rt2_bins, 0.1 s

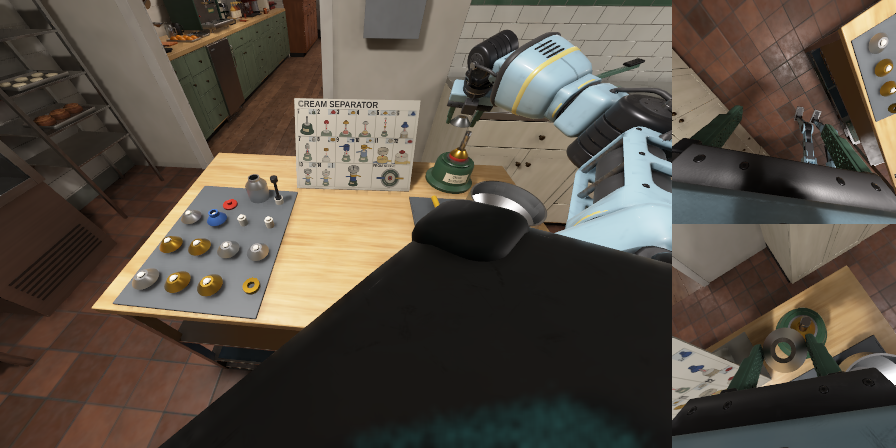R 425 -796 1082, 21 -45 -87, -89 -45 1, 59. L 472 410 1161, 0 0 -100, 0 -100 0, 110. Base. Head -40 48. Camera 136 -51 1381, 51 -43 -74, -64 -77 0

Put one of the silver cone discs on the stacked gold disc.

0 124 118 122 127 128 126 130 128 128 128 128 128 128 0 128 128 128 128 128
